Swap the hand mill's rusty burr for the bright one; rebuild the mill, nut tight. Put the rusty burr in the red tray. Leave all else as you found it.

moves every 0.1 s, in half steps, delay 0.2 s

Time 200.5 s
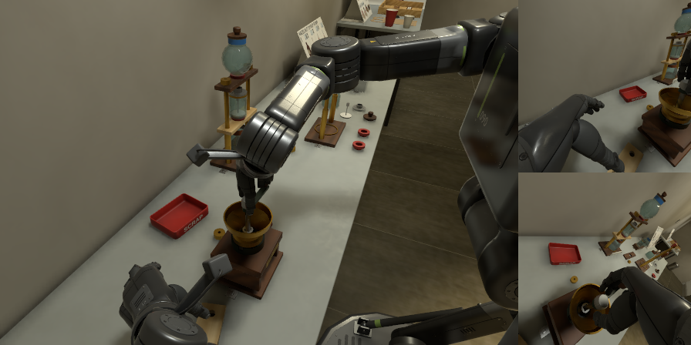C535 R499609379500600500485500599039t515520624i524574625m506574625r490541561l478540555e542553420 L471621334520583553580517443096t515512623i521394624m504394625r487393622l472396602e552597267

R502496504498400501500r500500502l500500502
R504496503500388500500r500500502e510462585
R504498503500386500500l500500502
R503498501500388500500r500500502e526470593
R503496501498386501500l501500501
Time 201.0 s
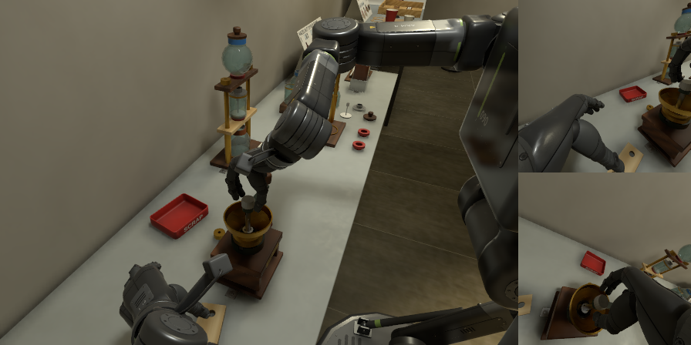C535 R498609379500600500423500564040t515520624i523574625m506574625r490541564l478540558e543547434 L471621334520583553580517443096t515512623i521394624m504394625r487393622l472396602e552597268

R503496501498386501500r500500502e536478583
R501498502498394501500l501499501
R501496502497404499500e525466548
R501500502499414498500
R500496500500424500500
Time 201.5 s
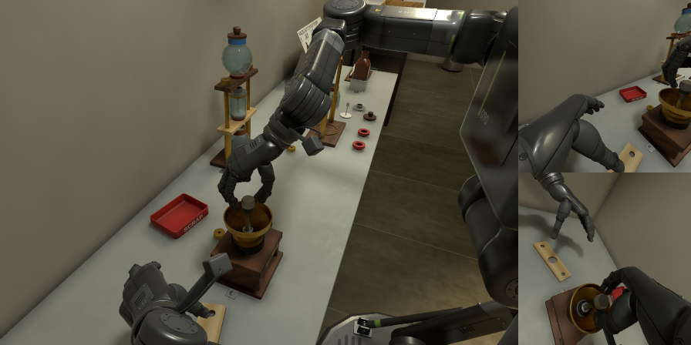C535 R499609379500600501403500478040t515520624i523574625m506574625r490541566l479539559e551541456 L471621334520583553580517443096t515512623i521394624m504394625r487393622l472396602e552596268

R498494501498434501500e505484506
R499496503498440501500
R499498503498440501500e502534504
R501500502500434500500e500576500
R501498502500428500500e498596488
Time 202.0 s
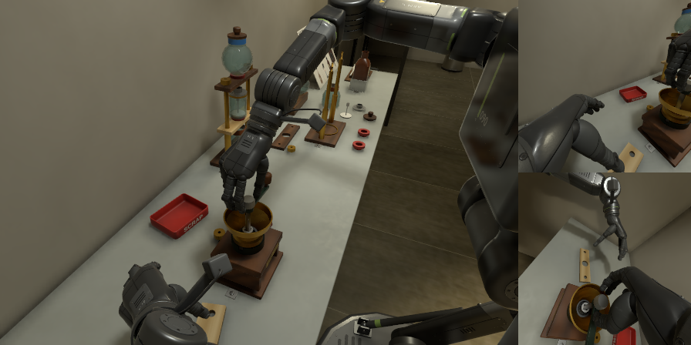C535 R499609379500600501442501418040t515520624i523574625m506574625r490541566l479539560e554535460 L471621333520583553580517443096t515512623i521394624m504394625r487393622l472396602e552597267

R503498501498424501500e494592471
R504498503498412501500
R505500502500398500500m500499500
R502496499500388500500t500504500i500496500m500495500
R502498499500388500500
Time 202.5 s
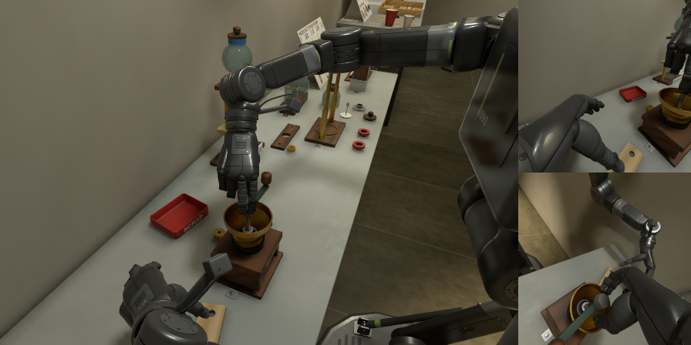C535 R498609379500600500509500400040t515520624i523574625m506574625r490541566l479539560e552555455 L471621334520583553580517443096t515512623i521394624m504394625r487393622l472396602e552597267

R503496501501418502500t500504500i500496500m500495500
R503496501501460502500t500503500i500496500m500495500
R503496505t500503500i500496500m500495500
Ri500496500m500495500
Rt500503500i500496500m500495500
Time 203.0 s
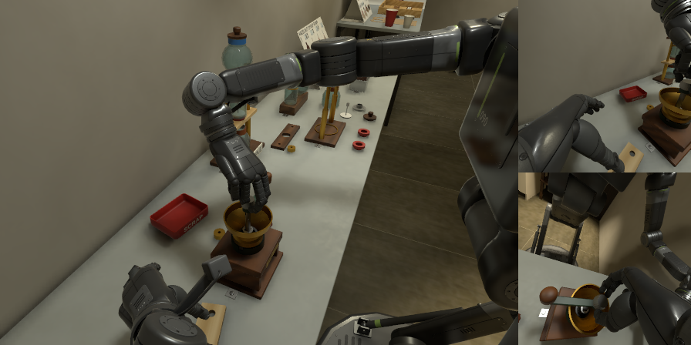C535 R498609378501600499569499428029t515524624i523569625m506568625r490541566l479539560e544555433 L470621333520583553580517443096t515512623i521394624m504394625r487393622l472396602e552597267

R502498499500502500500t500503500i500496500m500500499
R501500502503534501500t500503500i500496500m500501499e510502537
R501500502503578501500t500502500i500500499m500497499
R502500504500606500500t500507498i499497499m500494499r500500498l500501498e539506610
R502498504498612501500t502512497i499495498m500492498r500500497l500500497
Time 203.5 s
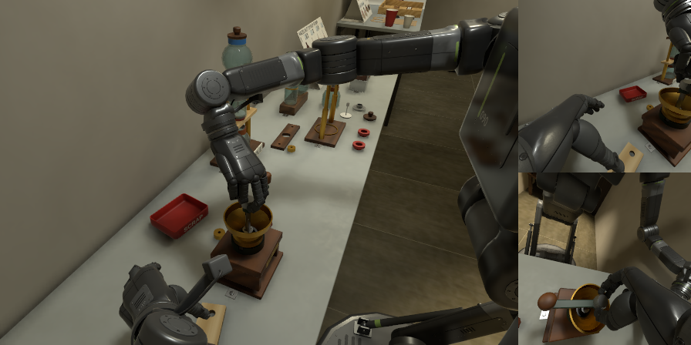C535 R498609378500600501556501417023t515527624i524565626m506565625r490541566l479539560e545555435 L471621333520582553580517443096t515512623i521394624m504394625r487393622l472396602e552597267

R504496503498604501500t502513497i499494499m499492498e537480584
R503498501498590501500t502511497i499493498m499492497r500500497l501500497
R503498501498580501500r499500497e516456539
R503498501501574502500t502509497i499494498l501501498
R504498503500570500500t502507498i499497499m500495498r500500497l500500498
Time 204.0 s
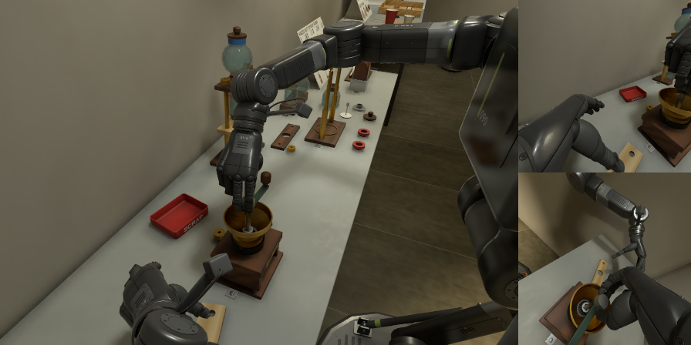C535 R498609379501600500470501405020t515528624i524564625m506563625r491540562l479539556e554553458 L471621334520583553580517443096t515512623i521394624m504394625r487393622l472396602e552597267

R504498503500568500500l500500498e499466503
R504498503500570500500t502509498i499496499m500494498r500501497l500500498
R503498501500578500500t502510498i499494499l500501498
R503498501498584501500t502512497m500492497r500501498
R503498501500594500500r500501498l500501499e476520458
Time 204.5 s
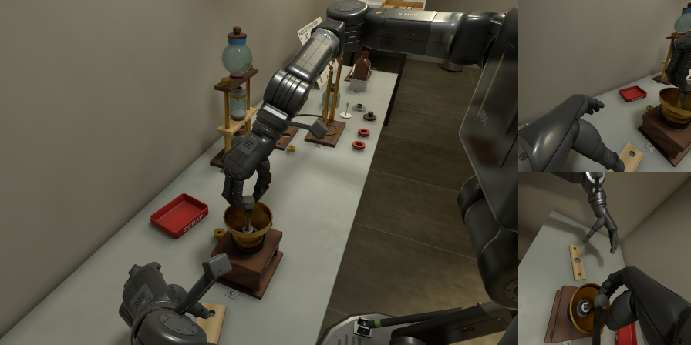C535 R499609379501600501419501441021t515528624i523565625m506564625r490541558l479540553e555543461 L471621333520583553580517443096t515512623i521394624m504394625r487393622l472396602e552597267

R503498501500606500500l500501499
R503498501502612499500r499501499e462518418
R501498502502616499500
R501498502502614499500
R503498501502616499500e474522398
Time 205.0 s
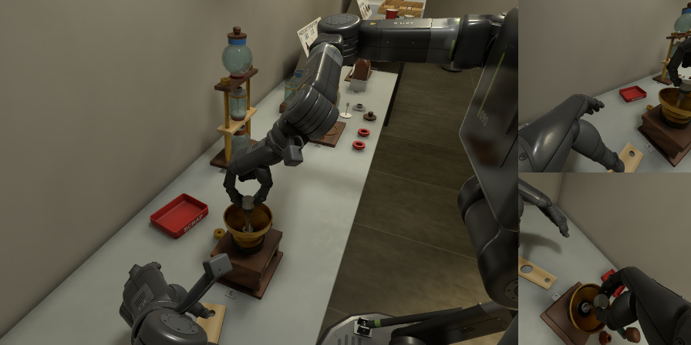C535 R499609379500600499404501527020t515528624i523564625m506563625r490542556l478541551e548548449 L471621334520583553580517443096t515512623i521394624m504394625r487393622l472396602e552597267

R503498501502616499500e479506398
R503498501502612499500t502511498i500496499m500494498r500501500e485504406
R503496501502586499500t501505499i500498499m500497499
R503496501502548499500t501500500i500501500m500501500r500499500e497500459
R503498501499518498500t501499500r500499500
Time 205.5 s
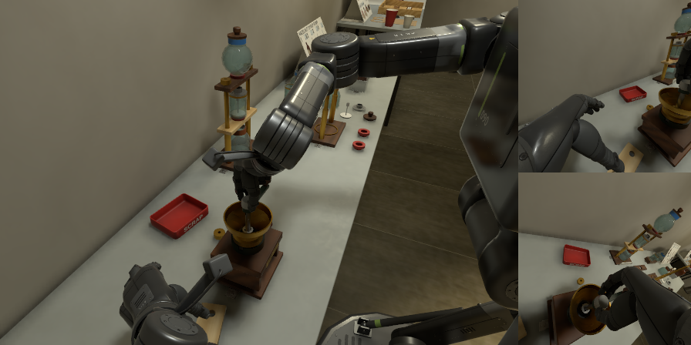C535 R498609379499600500464500593021t514527624i523563625m506563625r490542556l478541551e542552425 L471621334520583553580517443096t515512623i521394624m504394625r487393622l472396602e552597268

R503498501499506498500t501498500i500502500m500501500
Rt501498500i500503500m500502500
R504498500t501496500i500504500m500504500
Rt501494500i500508500m500509499r500500503l500500503
Ri500507500m500508500r500499504l500499503
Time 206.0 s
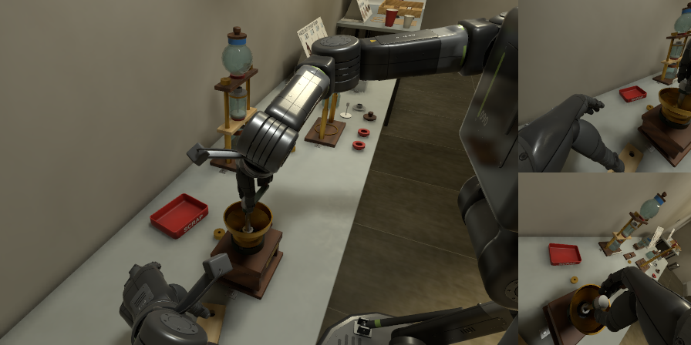C535 R498609379500600500485500599027t514524624i523566625m506566626r490542556l478541551e542552420 L471621334520583553580517443096t515512623i521394624m504394625r487393622l472396602e552597268

Rr500499507l501498506
R504498503500498500500t500499500
R504498503500466500500r500499505l500500503
R501498502500422500500r500500502l500500502e502474555
R501496502498396501500r500500502
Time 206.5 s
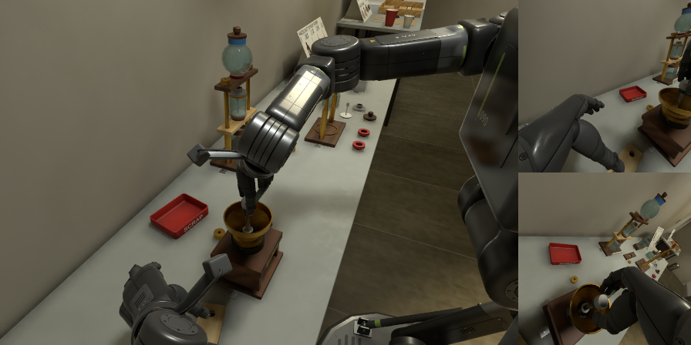C535 R499609379500600500482500598040t515519624i523574625m506574625r490541564l479539557e542553420 L471621334520583553580517443096t515512623i521394624m504394625r487393622l472396602e552597268

R504498503500386500500
R504498503500386500500l501500501e520466591
R503498501500386500500
R503496501499386498500e534472591
R503498501497388499500
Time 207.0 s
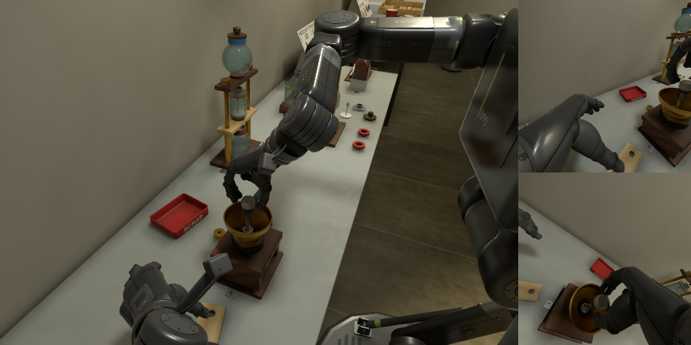C535 R498609379500600501409500541040t515519624i523574625m506574625r490540566l479539559e545545440 L471621334520583553580517443096t515512623i521394624m504394625r487393622l472396602e552597267

R501496502498396501500e533482564
R503498501498410501500e524468542
R501498502497418499500
R499498503497426499500
R496496502498436501500
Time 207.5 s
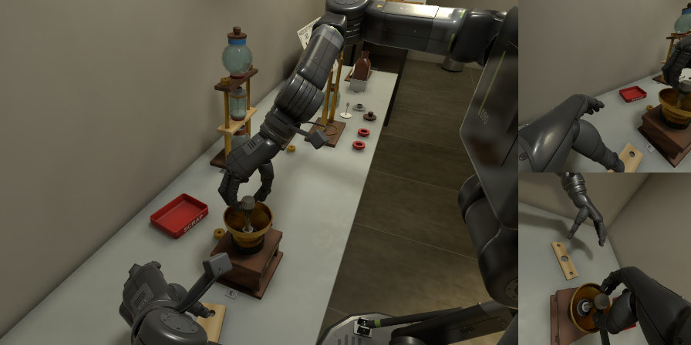C535 R499609379500600501413501451040t515519624i523574625m506574625r490540566l479539559e553538458 L471621334520583553580517443096t515512623i521394624m504394625r487393622l472396602e552596268

R499496503498440501500
R501498502500440500500e502544504
R501498502500432500500e502580499
R503498501500426500500e500594487
R503498501498422501500e491584466
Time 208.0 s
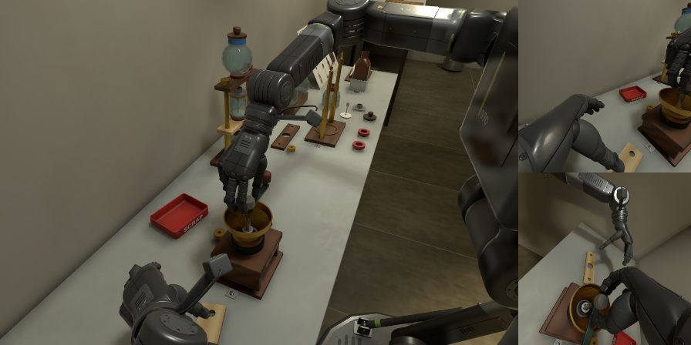C535 R498609379500600501454501411040t515519624i523574625m506574625r490540566l479539559e554539460 L471621334520583553580517443096t515512623i521394624m504394625r487393622l472396602e552596268

R503498501500412500500
R503500501500398500500t500502500i500499500m500497500
R502498499500390500500t500505500i500496500m500495500
R503498501498390501500m500495500
R503496501499426503500t500504500i500496500m500495500
